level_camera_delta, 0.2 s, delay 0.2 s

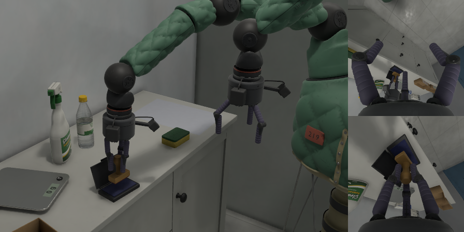R -140 625 1028, -5 100 -4, 76 1 -65, 24. L 175 500 980, 0 100 0, 54 0 -84, 102. Camera 708, 1 42 91, 100 -2 0

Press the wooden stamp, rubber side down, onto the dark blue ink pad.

R499510500500500502476 L500500500500500500500
